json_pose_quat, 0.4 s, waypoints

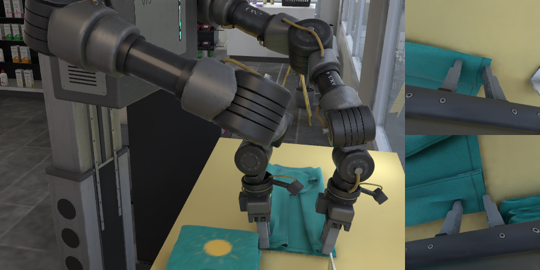R 400 -31 817, 15 4 -99, 27 -96 0, 38. L 533 6 818, -15 -4 -99, 27 -96 0, 38. Base. Camera 655 -889 1432, -40 83 -38, 90 43 0
{"right": {"position": [0.400, -0.031, 0.817], "rotation": [0.010, -0.988, -0.134, -0.078], "gripper": 0.038}, "left": {"position": [0.533, 0.006, 0.818], "rotation": [0.011, 0.988, 0.135, -0.077], "gripper": 0.038}, "base": [0.000, 0.000, 0.000]}

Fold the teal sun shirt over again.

{"right": {"position": [0.400, -0.031, 0.815], "rotation": [0.009, -0.988, -0.136, -0.078], "gripper": 0.034}, "left": {"position": [0.532, 0.008, 0.814], "rotation": [0.011, 0.988, 0.133, -0.077], "gripper": 0.034}, "base": [0.000, 0.000, -0.001]}
